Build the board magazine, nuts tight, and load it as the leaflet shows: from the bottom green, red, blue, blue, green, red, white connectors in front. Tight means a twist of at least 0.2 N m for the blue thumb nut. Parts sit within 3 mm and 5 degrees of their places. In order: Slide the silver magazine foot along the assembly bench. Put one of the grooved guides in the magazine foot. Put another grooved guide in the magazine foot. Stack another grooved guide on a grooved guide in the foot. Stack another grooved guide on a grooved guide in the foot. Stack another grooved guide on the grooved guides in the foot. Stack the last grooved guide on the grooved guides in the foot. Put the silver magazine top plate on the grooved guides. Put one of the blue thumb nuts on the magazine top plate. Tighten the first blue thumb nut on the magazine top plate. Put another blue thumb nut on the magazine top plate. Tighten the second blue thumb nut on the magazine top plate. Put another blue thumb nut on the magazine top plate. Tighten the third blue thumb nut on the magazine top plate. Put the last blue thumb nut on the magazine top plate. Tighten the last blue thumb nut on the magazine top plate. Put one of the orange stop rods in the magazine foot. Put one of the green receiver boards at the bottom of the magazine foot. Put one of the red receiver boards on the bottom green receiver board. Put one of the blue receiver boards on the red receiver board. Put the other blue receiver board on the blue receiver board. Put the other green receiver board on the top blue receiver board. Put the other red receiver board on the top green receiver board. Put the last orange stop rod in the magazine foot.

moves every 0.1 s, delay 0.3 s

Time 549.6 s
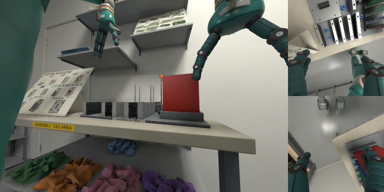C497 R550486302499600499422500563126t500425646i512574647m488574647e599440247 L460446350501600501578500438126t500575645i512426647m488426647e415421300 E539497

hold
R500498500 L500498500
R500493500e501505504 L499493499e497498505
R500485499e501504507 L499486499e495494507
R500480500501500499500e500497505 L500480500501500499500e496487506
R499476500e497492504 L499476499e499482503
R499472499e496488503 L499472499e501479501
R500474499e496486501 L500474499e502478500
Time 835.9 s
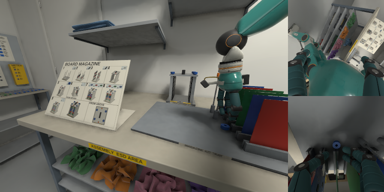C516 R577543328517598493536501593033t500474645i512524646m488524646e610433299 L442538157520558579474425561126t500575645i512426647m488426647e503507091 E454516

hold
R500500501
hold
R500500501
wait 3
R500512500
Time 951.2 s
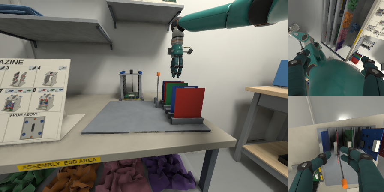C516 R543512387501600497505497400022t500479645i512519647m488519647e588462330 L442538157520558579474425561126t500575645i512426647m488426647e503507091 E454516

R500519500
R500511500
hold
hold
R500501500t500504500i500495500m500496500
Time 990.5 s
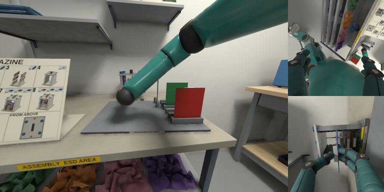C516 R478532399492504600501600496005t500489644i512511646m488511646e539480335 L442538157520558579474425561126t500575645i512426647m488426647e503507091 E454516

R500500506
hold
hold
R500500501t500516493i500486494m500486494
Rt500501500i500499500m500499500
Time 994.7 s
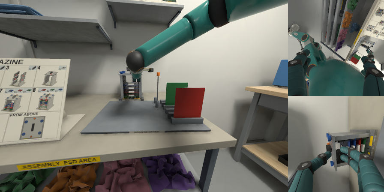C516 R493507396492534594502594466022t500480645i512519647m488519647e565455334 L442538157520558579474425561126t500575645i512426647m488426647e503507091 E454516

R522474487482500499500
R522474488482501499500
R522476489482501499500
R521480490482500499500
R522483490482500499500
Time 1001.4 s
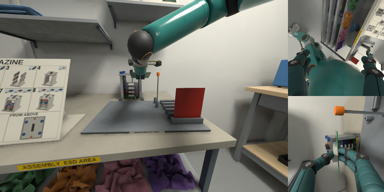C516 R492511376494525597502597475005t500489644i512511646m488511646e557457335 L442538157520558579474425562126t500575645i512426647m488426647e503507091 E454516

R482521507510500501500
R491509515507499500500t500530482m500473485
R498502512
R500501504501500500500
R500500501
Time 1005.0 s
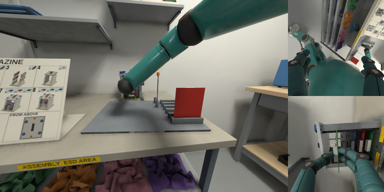C516 R477525408492505600500600495005t500489644i512511646m488511646e538473335 L442538157520558579474425561126t500575645i512426647m488426647e503507091 E454516

R500501501t500499500i500501500m500501500
R500500500t500498500i500503500m500503500
R500500497t500497499i500503499m500503499
R500500493t500492500i500508500m500509500
R501500490t500483500i500515500m500515500
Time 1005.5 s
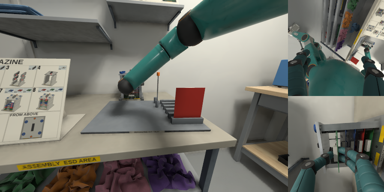C516 R477525409492505600500600495009t500486645i512513647m488513647e538474335 L442538157520558579474425561126t500575645i512426647m488426647e503507091 E454516

R501500489t500486500
R501500490t500491500
R500500492
R500500496
hold
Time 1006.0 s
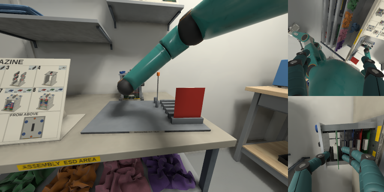C516 R478525404492505600500600495038t500471645i512526646m488527647e538473335 L442538157520558579474425561126t500575645i512426647m488426647e503507091 E454516

hold
R500493500
R500486500
R500483501
R501486504
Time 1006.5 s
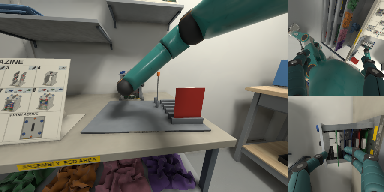C516 R478525402492505600500600495041t500470645i512529646m488529647e539472335 L442538157520558579474425561126t500575645i512426647m488426647e503507091 E454516

R500491509
R500496514
R499499518
R499500521
R499500520
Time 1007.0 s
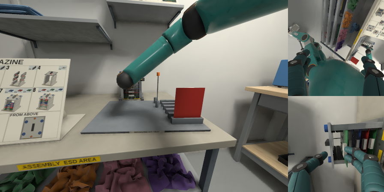C516 R478518405492505600500600495041t500470645i512529646m488529647e541469335 L442538157520558579474425561126t500575645i512426647m488426647e503507091 E454516

R499500516
R499500510
hold
hold
hold
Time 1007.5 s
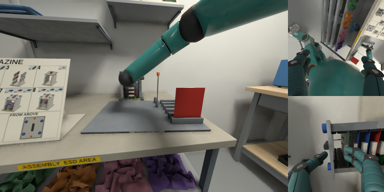C516 R477518415492504600500600496041t500470645i512529646m488529647e539471335 L442538157520558579474425561126t500575645i512426647m488426647e503507091 E454516

R501500486t500507501i500492500m500495500
R503500472499500500500t500510501i500490500e506489500
R510497465494500500500t500504500i500495500m500495500
R518495462488500499500t500505500i500495500m500495500
R526494464484500499500m500495500
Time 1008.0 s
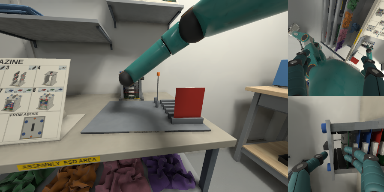C516 R478518409492505600500600495033t500475646i512524646m488526647e540469335 L442538157520558579474425561126t500575645i512426647m488426647e503507091 E454516

R531493467482500499500t500503499i500498499m500498499
R531493470481500499500t500510497i500493498m500493498
R529494473481501499500t500501500i500499500m500498500
R528493475481501499500t500499501e537480490
R526494476481500499500e536481488
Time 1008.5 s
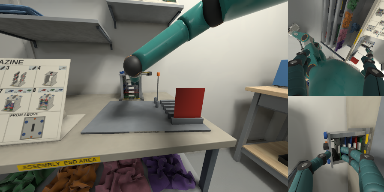C516 R490515392492530595502595470023t500480645i512519646m488521646e561456335 L442538157520558579474425561126t500575645i512426647m488426647e503507091 E454516

R526494476481500499500
R525495477481500499500
R524494478481500499500
R524494478481500499500
R525494479481500499500
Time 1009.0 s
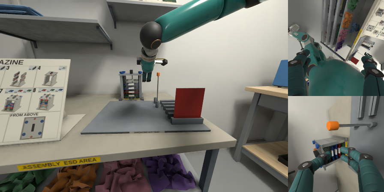C516 R507512377494564576504577436021t500480646i512518646m488519647e581448329 L442539157520558579474425561126t500575645i512426647m488426647e503507091 E454516

R524494478481500499500
R525495478481500499500
R525495478480500499500
R526495477481500499500
R527494476481500499500
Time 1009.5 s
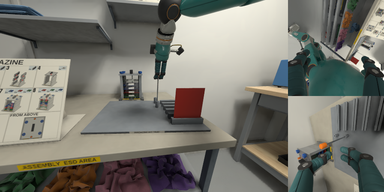C516 R519509365495585552506552415021t500480646i512518646m488519647e596448321 L442538157520558579474425561126t500575645i512426647m488426647e503507091 E454516

R529495474481501498500
R531495473481500498500
R531497472482500499500
R529500474484501499500
R519511483489500499500e511509492
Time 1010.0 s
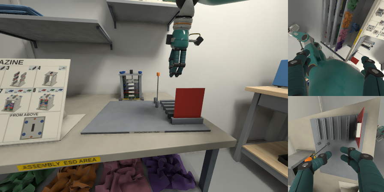C516 R536506349498599515507515401021t500480646i512518646m488519647e608451314 L442538157520558579474425561126t500575645i512426647m488426647e503507091 E454516

R508519493494500499500
R502514498
R500505499499500500500
R500500500
hold
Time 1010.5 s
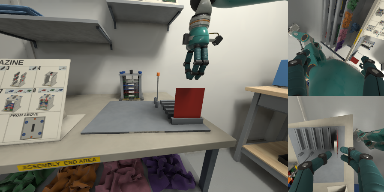C516 R545511341499600497506497400021t500480646i512518646m488519647e613454310 L442539157520558579474425561126t500575645i512426647m488426647e503507091 E454516

R500502500
R500510501500501498500
R499519501500502497500
R499522501
R500519500
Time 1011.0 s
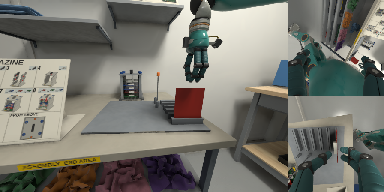C516 R545512341499600497506497400021t500480646i512518646m488519647e613454310 L442539157520558579474425561126t500575645i512426647m488426647e503507091 E454516

R500511500
hold
hold
hold
R500500500t500505500i500496500m500495500
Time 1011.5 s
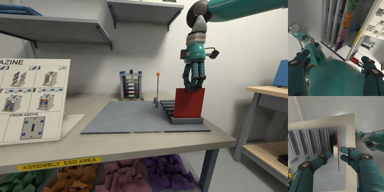C516 R545521341501600497504497400021t500480646i512518646m488519647e612454311 L442539157520558579474425561126t500575645i512426647m488426647e503507091 E454516

R500501500
Rt500505500i500496500m500495500
R500501500t500505500i500496500m500495500
Rt500505500i500496500m500495500
Rt500505500i500496500m500495500
Rt500502499i500499500m500499499
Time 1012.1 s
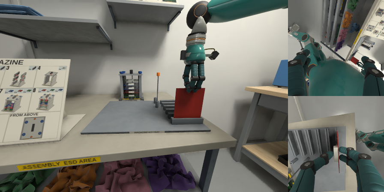C516 R545521341501600497504497400010t500486646i512514646m488514647e612454311 L442539157520558579474425561126t500575645i512426647m488426647e503507091 E454516

Rt500514493i500490496m500489495
Rt500526485i500481491m500480490
Rt500533478i500474486m500473486
R500497500
R500486500m500473486
R498474500501500500500t500531480
R492468502507500500500
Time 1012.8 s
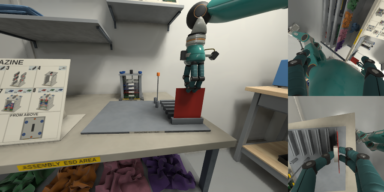C516 R545521341501600497504497400005t500489645i512512646m488512646e612454311 L442539157520558579474425561126t500575645i512426647m488426647e503507091 E454516

R484471503513500500500
R472486505516500501500
R462503507518500501500
R459511509519500500500
R459512509519500500500
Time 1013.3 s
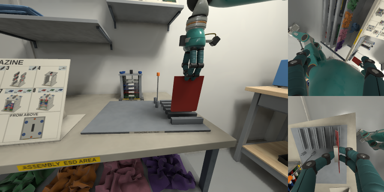C516 R540508343500599510504510401005t500490644i512512646m488512646e609452313 L442539158520558579474425561126t500575645i512426647m488426647e503507091 E454516

R461512508519499501500
R463512507519499501500
R465511506519500501500e457492519
R466508504519500501500
R466501501519499501500
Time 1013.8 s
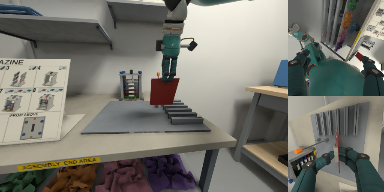C516 R516515348499588548505548412005t500490644i512512646m488512646e589447325 L442539157520558579474425561126t500575645i512426647m488426647e503507091 E454516

R466498497519499501500
R467493495519500502500
R468491496519500501500
R469495502519500501500
R468502509519500501500e449509500
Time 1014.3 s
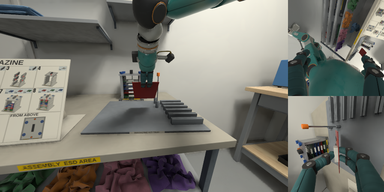C516 R498516349497568573505573432005t500490644i512512646m488512646e561446331 L442539157520558579474425562126t500575645i512426647m488426647e503508091 E454516

R468509515519500501500e452514498
R469511520519499501500e457520497
R478510526519499501500
R489510531519500501500
R503505536518500501500
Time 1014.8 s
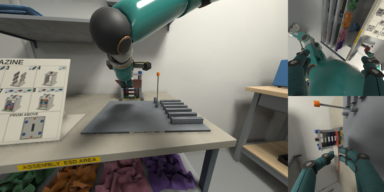C516 R479516354495534594502594466005t500490644i512512646m488512646e535452331 L442539158520558579475425561126t500575645i512426647m488426647e503507091 E454516

R514502540516499501500
R513500536511499500500
R507501528506500500500t500530481i500474486
R502500516
R501500505501500500500
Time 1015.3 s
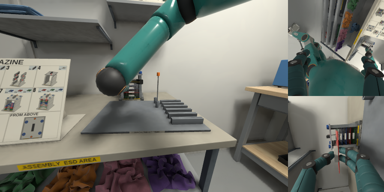C516 R479518372493506600500600494005t500490644i512512646m488512646e532460332 L442538157520558579474425561126t500575645i512426647m488426647e503507091 E454516

hold
hold
R500500500
R500500502499499500500
R499499505
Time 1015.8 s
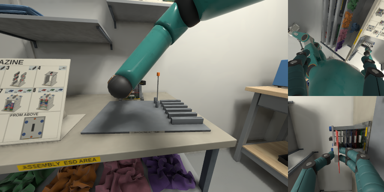C516 R480518378493502600500600498005t500490644i512512646m488512646e533461332 L442538157520558579474425561126t500575645i512426647m488426647e503507091 E454516

R500499506499499500500
R500499505498499499500
R500499505
R500499505
R500500505
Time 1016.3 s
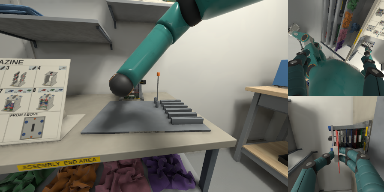C516 R479518380492504600501600496005t500490644i512512646m488512646e535460333 L442538157520558579474425561126t500575645i512426647m488426647e503507091 E454516

R500500506e498498499
R499500506
R499499505
R500500505
R500500505
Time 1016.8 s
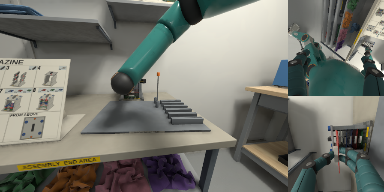C516 R479518383492504600501600496005t500490644i512512646m488512646e535459333 L442538157520558579474425561126t500575645i512426647m488426647e503507091 E454516

hold
hold
hold
R500500508t500530482m500472485
R499500518
R498500526
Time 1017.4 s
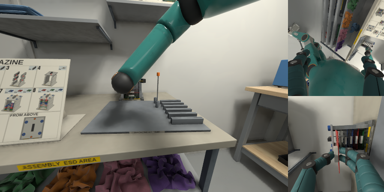C516 R479518385492504600501600496005t500490644i512512646m488512646e535460333 L442538157520558579474425561126t500575645i512426647m488426647e503507091 E454516

R498499530e508510504
R498499532
R499500533
R498499527
R499500520
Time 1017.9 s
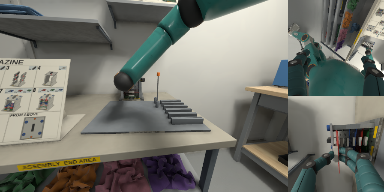C516 R478518397492505600501600496005t500490645i512512646m488512646e537463334 L442538157520558579474425561126t500575645i512426647m488426647e503507091 E454516

R499500511
hold
hold
hold
hold
